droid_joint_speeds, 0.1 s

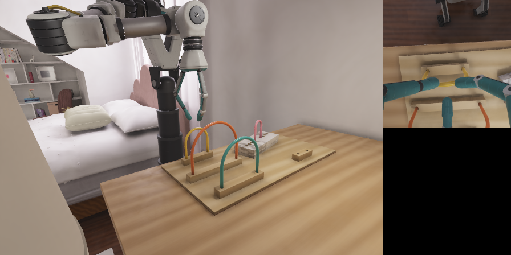R joints 56 54 -70 133 70 -97 27, 427 -187 983, 0 1 -100, 68 73 0, 26, tips 0 -20 200, 17 10 199, -16 10 200. Torso joints 483. Camera 906 -624 1135, -72 63 -28, 66 75 -4

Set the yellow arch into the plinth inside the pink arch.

[-0.02, -0.01, -0.01, 0.00, -0.03, 0.01, 0.01, 0.86, 0.000, 0.000, 0.000, 0.000, 0.000, 0.000, 0.000, 0.000, 0.000, 0.000]
